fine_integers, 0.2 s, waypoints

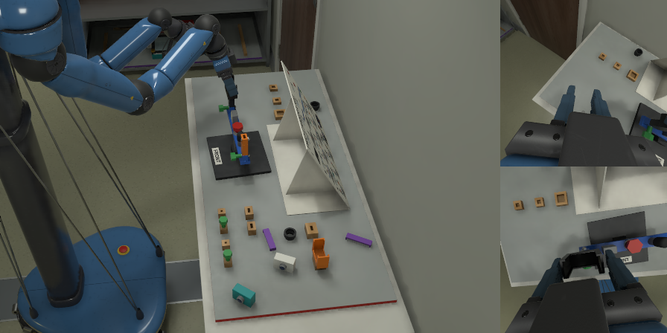R 523 194 217, 29 2 -96, 7 -100 0, 74. L 456 394 225, 62 30 -73, 44 -90 0, 31. Base. Camera 387 -1350 1348, 9 71 -70, 99 -12 0
52349,19390,21709,-30929,-1070,-4664,7428,45641,39445,22453,-27041,-6208,-10792,3061,0,0,0

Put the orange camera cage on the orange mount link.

52136,19418,22496,-30935,-1072,-4663,7971,45634,39457,22463,-27038,-6209,-10800,3061,-12,1,1
